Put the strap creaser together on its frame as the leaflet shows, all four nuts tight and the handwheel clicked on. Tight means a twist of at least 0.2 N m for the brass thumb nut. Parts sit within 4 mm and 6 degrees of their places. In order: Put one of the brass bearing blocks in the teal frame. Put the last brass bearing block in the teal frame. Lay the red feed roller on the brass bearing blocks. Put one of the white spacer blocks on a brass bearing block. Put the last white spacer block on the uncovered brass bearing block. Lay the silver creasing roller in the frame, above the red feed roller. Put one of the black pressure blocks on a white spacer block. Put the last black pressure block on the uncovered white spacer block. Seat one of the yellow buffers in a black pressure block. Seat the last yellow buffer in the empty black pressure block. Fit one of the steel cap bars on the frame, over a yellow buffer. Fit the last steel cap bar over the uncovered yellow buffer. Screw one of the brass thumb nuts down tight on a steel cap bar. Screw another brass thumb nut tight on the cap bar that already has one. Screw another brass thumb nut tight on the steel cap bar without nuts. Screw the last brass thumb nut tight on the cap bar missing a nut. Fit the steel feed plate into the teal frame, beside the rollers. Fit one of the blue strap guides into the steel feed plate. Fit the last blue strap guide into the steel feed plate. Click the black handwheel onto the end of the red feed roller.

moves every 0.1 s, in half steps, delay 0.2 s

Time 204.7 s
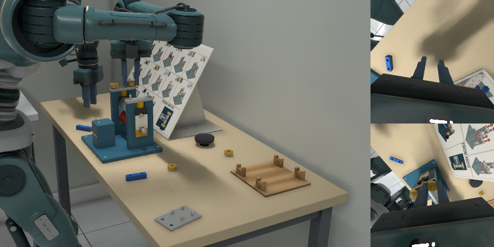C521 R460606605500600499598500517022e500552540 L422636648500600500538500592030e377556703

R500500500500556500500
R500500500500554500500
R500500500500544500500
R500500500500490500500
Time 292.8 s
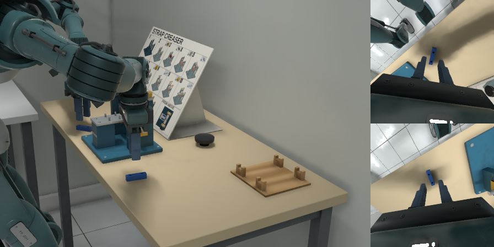C521 R469633533499600500468500595030e461559460 L423636615500600500538500592030e397565684

hold
R500498500
hold
hold
L500518500502500500500
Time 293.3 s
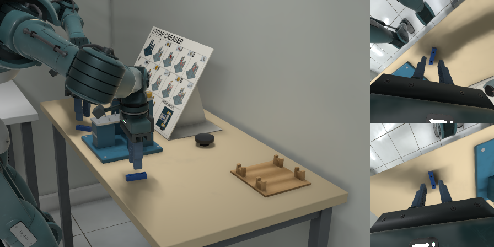C521 R469636532499600500464499593030e461560460 L423636615500600500538500592030e397565684

L500538500
L500544500
L500538500500498500477
L500522500
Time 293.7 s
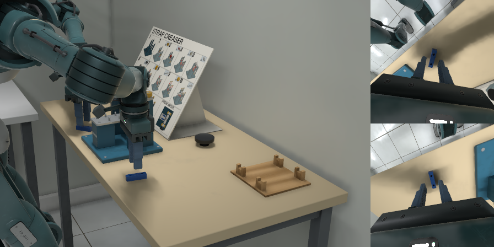C521 R469636532499600500464499593030e461560460 L423642615500600501538499592030e397568682

L500508500
hold
hold
hold
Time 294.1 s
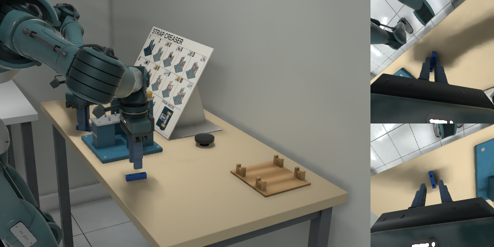C521 R469636532499600500464499593030e461560460 L423645615500600501537499593011e397570682

L500496500
L500476500
L500450498
L499432486500492500500e516462498
L497428468500482500500
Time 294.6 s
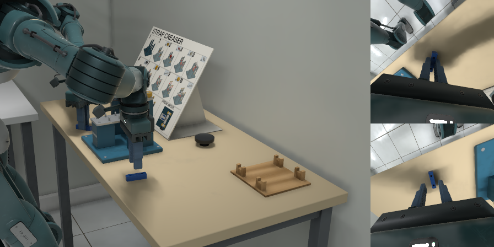C521 R469636532499600500464500593030e461560460 L423641615500600501537499593011e397567683

L494430444500472500500
L494436426500460500500
L506442419500450500500
L523450421500446500500
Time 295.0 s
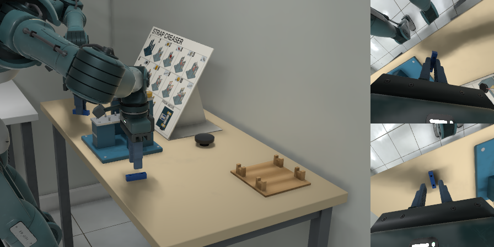C521 R469636532499600500464500593030e461560460 L422626606501600501522499598011e407562677

L553464433500444500500
L577476450498446500500
L593488465498450500500
L593496475500456498500
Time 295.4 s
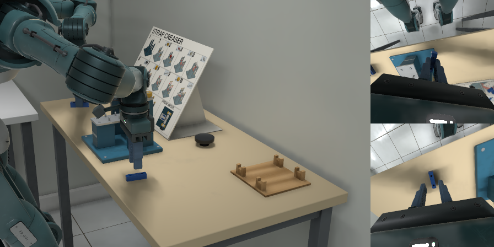C521 R469636532499600500464500593030e461560460 L427617592501600502488498599011e417561666

L570506484500468498500
L543514490500480498500
L520514496500490498500
L508508500
